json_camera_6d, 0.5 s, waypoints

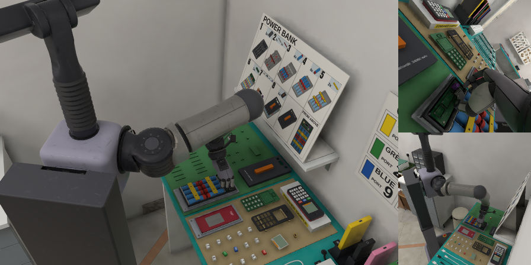R 97 189 1311, 0 74 68, 41 62 -67, 7, tips 14 26 90, 15 53 92, 6 37 62, -8 34 55. Base. Camera 1052, 0 -74 -67
{"arm": {"position": [0.097, 0.189, 1.311], "rotation": [0.914, -0.275, 0.298, 0.405, 0.617, -0.675], "gripper": 0.007, "thumb": [0.014, 0.026, 0.090], "index": [0.015, 0.053, 0.092], "middle": [0.006, 0.037, 0.062], "ring": [-0.008, 0.034, 0.055]}, "base": [0.000, 0.000, 0.000]}

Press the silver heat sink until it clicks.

{"arm": {"position": [0.096, 0.189, 1.312], "rotation": [0.914, -0.275, 0.297, 0.405, 0.617, -0.675], "gripper": 0.000, "thumb": [0.014, 0.030, 0.091], "index": [0.015, 0.045, 0.092], "middle": [0.006, 0.037, 0.062], "ring": [-0.008, 0.034, 0.054]}, "base": [0.000, 0.000, 0.001]}
